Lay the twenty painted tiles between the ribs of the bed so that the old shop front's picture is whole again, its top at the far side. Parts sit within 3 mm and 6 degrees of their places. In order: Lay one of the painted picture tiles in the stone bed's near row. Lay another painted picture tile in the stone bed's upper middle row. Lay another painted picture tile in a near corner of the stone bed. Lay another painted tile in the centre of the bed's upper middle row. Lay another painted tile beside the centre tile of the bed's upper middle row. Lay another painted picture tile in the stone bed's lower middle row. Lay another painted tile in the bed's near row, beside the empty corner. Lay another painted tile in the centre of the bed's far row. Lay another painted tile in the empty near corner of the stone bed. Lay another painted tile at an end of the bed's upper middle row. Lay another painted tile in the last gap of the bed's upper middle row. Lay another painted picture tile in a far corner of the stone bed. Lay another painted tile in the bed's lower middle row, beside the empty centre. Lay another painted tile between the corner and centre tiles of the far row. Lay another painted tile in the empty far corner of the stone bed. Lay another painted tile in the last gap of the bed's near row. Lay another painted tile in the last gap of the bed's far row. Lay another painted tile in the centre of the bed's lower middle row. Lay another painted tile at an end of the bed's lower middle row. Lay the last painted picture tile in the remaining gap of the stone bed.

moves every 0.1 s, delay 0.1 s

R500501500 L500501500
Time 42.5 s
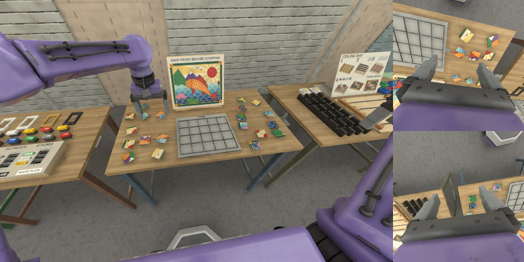C548 R650576326500600500401500485094e577515284 L460588352500600500401500485094e429522275

B500500497
B500500488
B500500475
R501501498 B500500462
L503501499 B500500451
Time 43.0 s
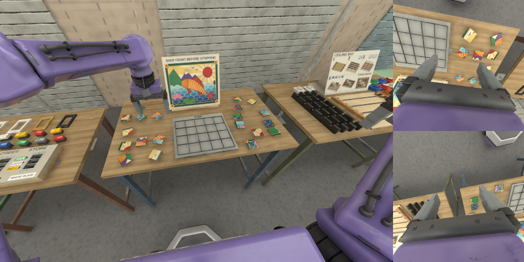C548 R650576326500600500401500485094e577515285 L460588352500600500401500485094e429522274

R502502498 B500500441
R502501498 B500500433
L501501500 B500500426
B500500421
B500500419
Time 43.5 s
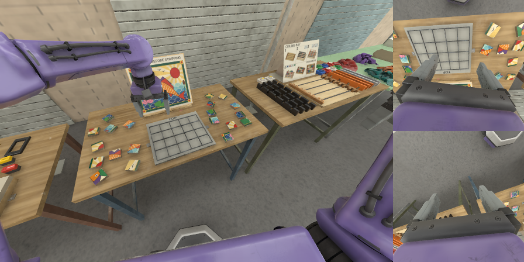C548 R650576325500600500401500485094e576515286 L460588352500600500401500485094e428522273

B500500418
R500501499 B500500420
B500500423
R499501499 B500500429
B500500436
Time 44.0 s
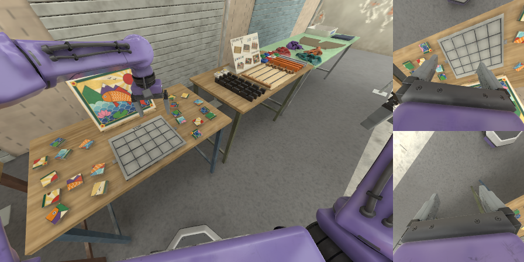C548 R650576325500600500401500485094e576515286 L460588352500600500401500485094e428523273

B500500445
B500500456
R498500501 L498501499 B500500467
B500500480
B501500492
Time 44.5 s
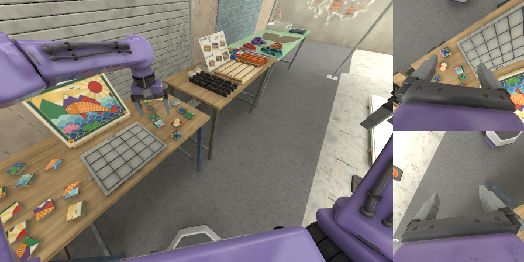C548 R650576326500600500401500485094e576515285 L460588352500600500401500485094e428523275

R498501502 L497501500 B509500499
R498501502 B522500501
B538500500
B550500500
B559500500
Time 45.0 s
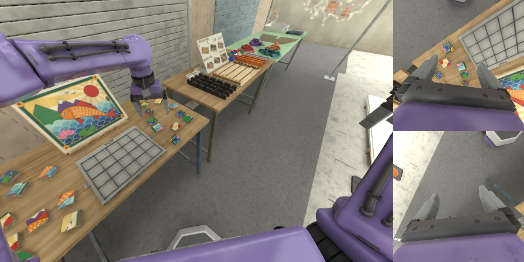C548 R650576326500600501401500485094e577516284 L460587353500600501401500485094e429523274

B563500500
B562500499
L500500498 B557500499
B549500500
B537500500
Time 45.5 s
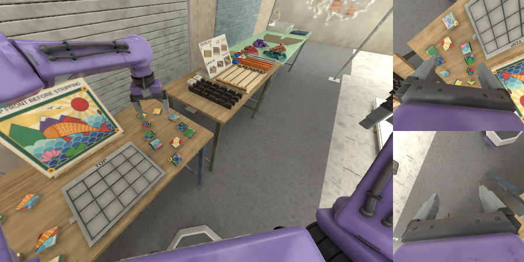C549 R650576326500600500401500485094e578515281 L460588352500600500401500485094e429522272

B523500500
B508500501
B501500509
B498500521
L499500498 B500500534
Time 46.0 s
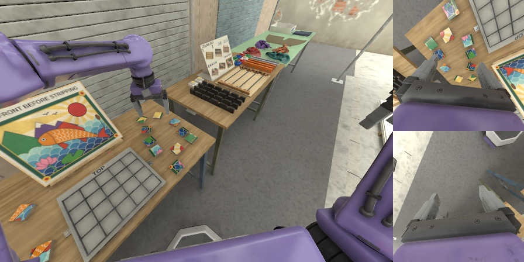C548 R650576326500600500401500485094e577515284 L460588352500600500401500485094e429523276

R497501504 B500500546
L497503503 B501500556
R497501502 L497502500 B500500566
R498500499 B500500572
B500500577
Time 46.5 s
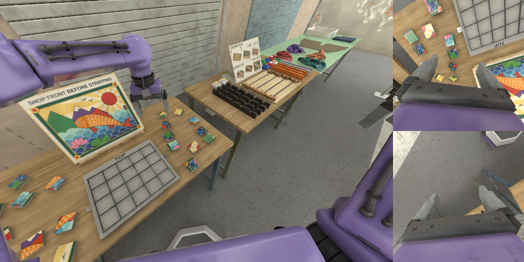C549 R650576326500600500401500485094e579515282 L460588352500600500401500485094e430522276

B501500580
B501500582
B501500582
B500500579
B500500574
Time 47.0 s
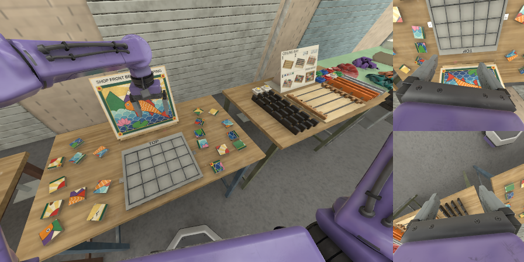C549 R649576326500600500401500485094e579515282 L459588352500600500401500485094e430522276

B500500567
B500500559
B500500549
R501502499 B500500538
L501501500 B501500525
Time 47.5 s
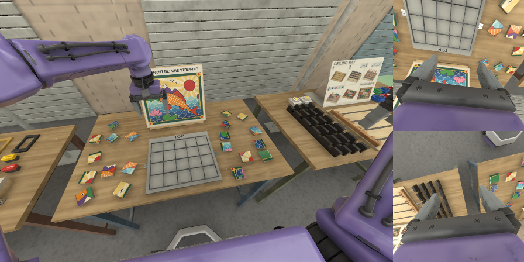C548 R649576326500600500401500485094e578515283 L459588352500600500401500485094e429522276

R502501498 L502500500 B500500512
R502501498
L503501500
hold
hold
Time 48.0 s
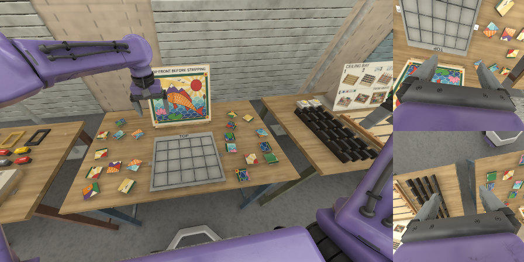C548 R650576326500600500401500485094e577515285 L460588352500600500401500485094e428522275

hold
hold
hold
hold
R494508503500500500476 L492506493500508500476
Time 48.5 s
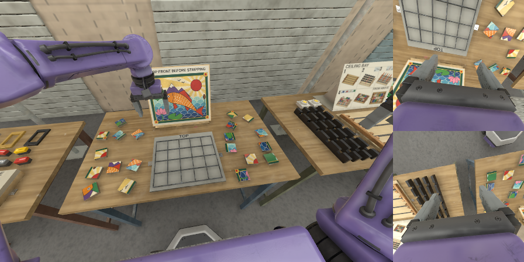C548 R650576326500600500401500485094e577515284 L460588352500600500401500485094e429522275

R487516507 L482512486500518500500
R475528513 L466521475500534500500
R466536517500501500500 L454528466500546500500e441505476
R460543520 L446534459500554500500e430513471
R458547521500501500500 L444536456500557500500e427522468
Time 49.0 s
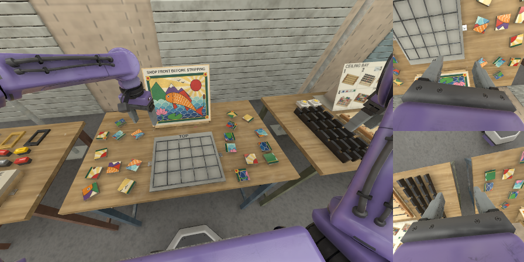C548 R642585330500600500401500485070e572516287 L449595344500600500403500524070e417522270

R458548522 L444537456500558500500e430530465
R459549522500501500500 L445537456499559500500e434537462
R459550522 L445538456499559501500e438544459
R459551521500501500500 L444540456499558501500e443551455
R459552521 L443541456500558501500
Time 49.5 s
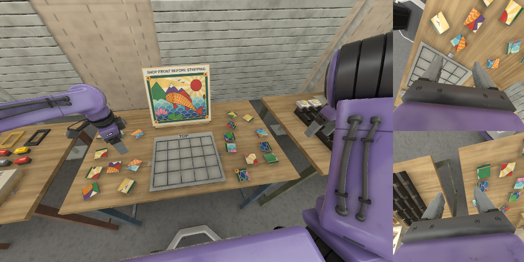C548 R624606340500600499401500486070e562520293 L426610325500600500454500589070e388535255

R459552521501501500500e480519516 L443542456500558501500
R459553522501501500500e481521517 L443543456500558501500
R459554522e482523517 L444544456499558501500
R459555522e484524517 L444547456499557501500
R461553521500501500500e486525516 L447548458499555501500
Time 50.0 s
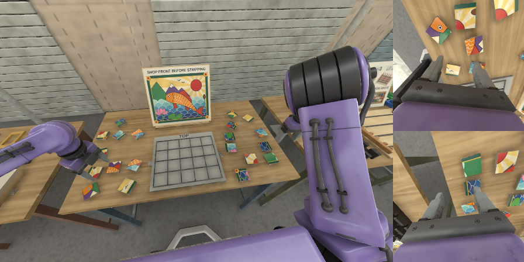C548 R607627349500600500401500488070e554529301 L402627307501600501536499593070e370563232

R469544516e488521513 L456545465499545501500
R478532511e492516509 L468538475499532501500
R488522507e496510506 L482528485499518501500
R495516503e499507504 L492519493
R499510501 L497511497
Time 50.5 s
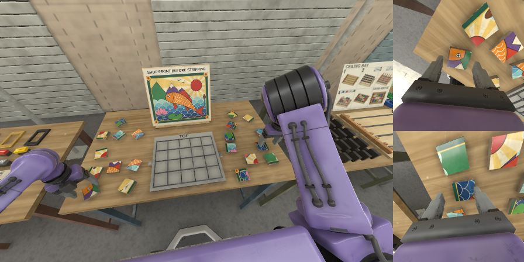C548 R596643354500600499401500489070e549538307 L388642295501600500578499562070e372590213

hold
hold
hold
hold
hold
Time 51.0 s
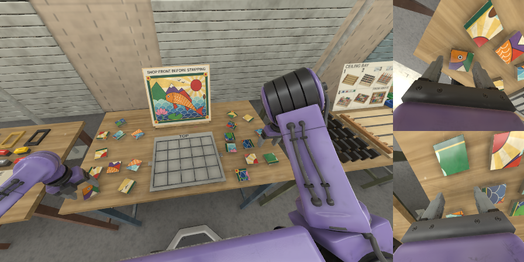C548 R596644355500600500401500489070e549539307 L387644295500600500579500562070e372591213

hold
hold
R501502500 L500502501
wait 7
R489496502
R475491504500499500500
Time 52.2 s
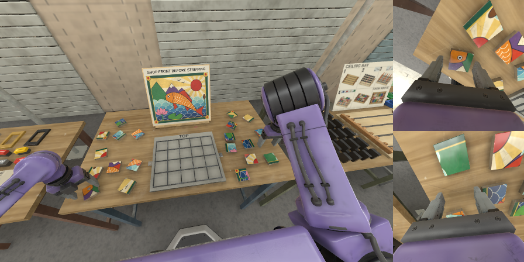C548 R596645355500600500401500489070e550539307 L387644295500600500579500562070e372591213

R454490508500498500500
R441494510500497501500e478487485
R445499510500497501500e487488488 L500502500
R459503508e497490492
R477508505500498500500e503494497
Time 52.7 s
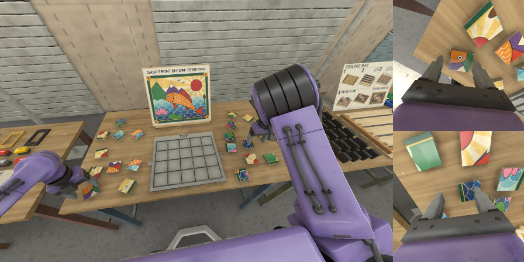C548 R579642358500600500401500486070e543536303 L388645295500600500579500562070e372591213

R490510503e506497500
R497508501
hold
hold
hold
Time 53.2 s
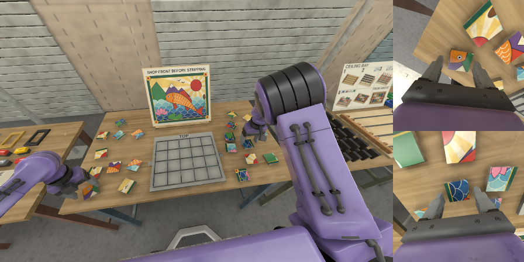C548 R573644359500600500401500484070e543535303 L387645295500600500579500562070e372591213

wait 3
R502508500
R503514501
R503516501
R501513501
R500508500 L500501500
